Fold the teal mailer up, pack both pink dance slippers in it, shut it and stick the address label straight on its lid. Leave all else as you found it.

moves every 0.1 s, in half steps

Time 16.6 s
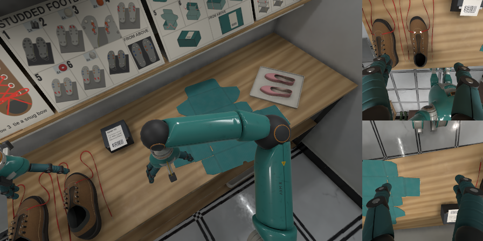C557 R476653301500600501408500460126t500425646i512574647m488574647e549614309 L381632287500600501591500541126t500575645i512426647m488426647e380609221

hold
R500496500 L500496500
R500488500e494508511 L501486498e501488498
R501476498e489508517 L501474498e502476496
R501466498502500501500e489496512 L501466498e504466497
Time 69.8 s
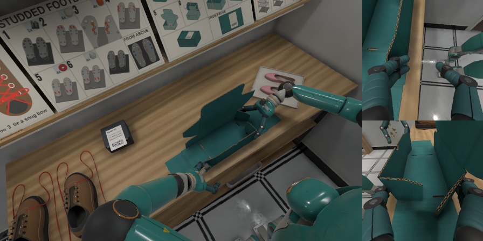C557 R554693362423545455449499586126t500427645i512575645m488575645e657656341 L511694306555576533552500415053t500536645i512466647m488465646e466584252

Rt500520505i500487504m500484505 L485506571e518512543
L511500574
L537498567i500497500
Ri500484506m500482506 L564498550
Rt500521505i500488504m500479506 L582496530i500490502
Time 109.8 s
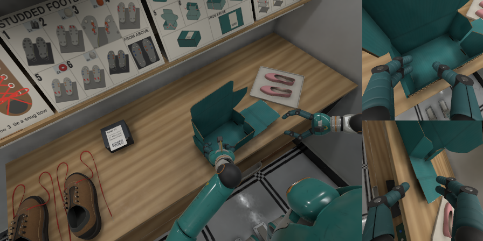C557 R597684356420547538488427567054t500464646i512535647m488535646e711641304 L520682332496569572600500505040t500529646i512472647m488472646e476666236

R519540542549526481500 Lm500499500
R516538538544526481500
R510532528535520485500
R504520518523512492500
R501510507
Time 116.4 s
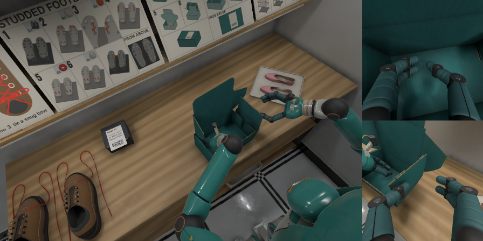C557 R569666366425549545541482589053t500465645i512535647m488535646e665681310 L518701349480583552593501536013t500516645i512486647m488485646e491667257

R464516483474512506500t500498501 Lm500491504
R459522483477512501500
R458530482480512496500
R458536485483512489500
R463540489484514483500
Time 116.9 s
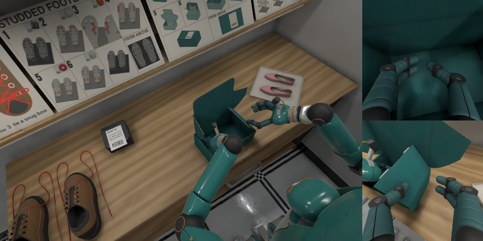C557 R558672360431559541551500586053t500465646i512535647m488535646e651685310 L518701349480583552593501536013t500516645i512486647m488485646e491667257

R468546492484518478500t500497500
R473548495486520479500
R480546499485524481500 Lm500492505
R490544502486528484500
R497546505488528484500
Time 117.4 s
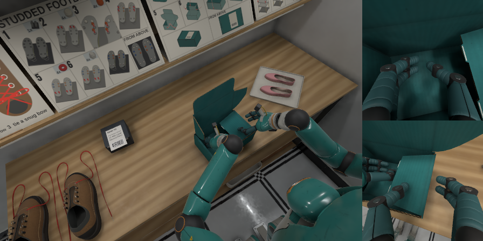C557 R553685358452576544568501573055t500463645i512535646m488535646e637686310 L518701349480583552593501536013t500516645i512486647m488485647e491667257

R502544508490524488500 Lm500491504
R506536510495520493500
R505526507497514496500e499502497
Rt500501500e504500502
hold
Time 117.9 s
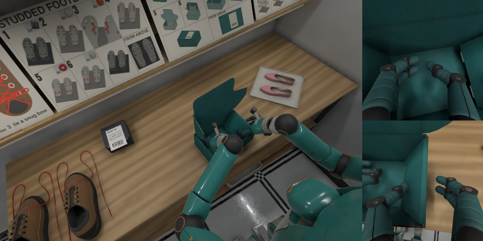C557 R554692359463581546579500562056t500462645i512535647m488535646e634686308 L518701349480583552593501536013t500516645i512486647m488485647e491667257

Rt500502500
hold
R500504504t500500501i500495500m500495500
R502508505500502500500t500499500
R502510505502506501500t500499500i500495500m500495500
R500512504504508502500t500501500i500495500m500495500 Lm500491503
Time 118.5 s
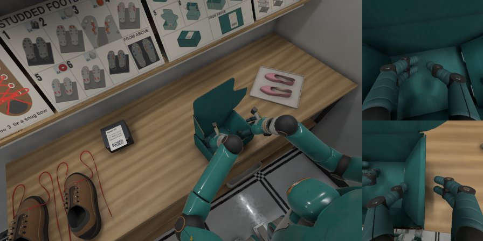C557 R554693360464580548580500560053t500460646i512531647m488530647e634687307 L518701349480583552593501536013t500516645i512486647m488485647e491667257

R499514506504508502500t500501500i500495500m500495500
R501516507502508501500t500501500i500495500m500495500
R502516505504506502500i500495500m500495500
R500514504504506502500i500495500m500495500 Lm500491504
R502510505503506499500i500495500m500495500
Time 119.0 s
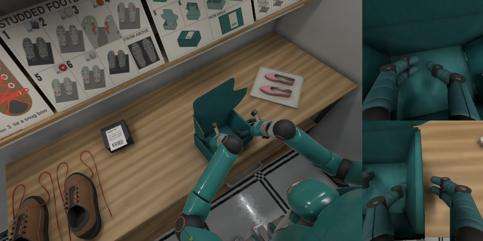C557 R555696361466578552584500555046t500460646i512524647m488524646e635688304 L518701350480583552593501536013t500516645i512486647m488485646e491667257

R500508504i500495500m500495500
R499506502500502500500i500495500m500495500
R499504502i500495500m500495500
Ri500495500m500495500
Ri500495500m500495500
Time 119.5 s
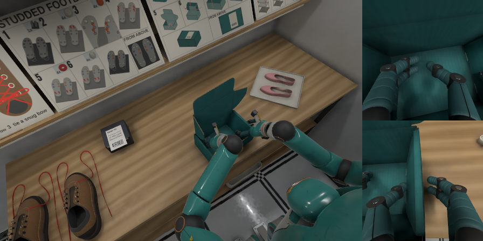C557 R555697361467578553585500553039t500460646i512517647m488516647e635688304 L518701350480583552593501536013t500516645i512486647m488485646e491667257

Ri500495500m500495500
Ri500495500m500495500
Ri500495500m500495500
Ri500495500m500495500
Ri500495500m500495500
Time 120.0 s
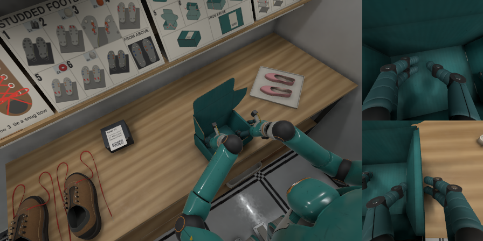C557 R555697361466578553585500553032t500460646i512510647m488509647e635688304 L518701350480583552593501536013t500516645i512486647m488485646e491667257

Ri500495500m500495500 Lm500491505
Ri500499500m500499500
Rt500510499i500494497m500494497
Rt500520496i500488494m500488494
Rt500526493i500484491m500483491
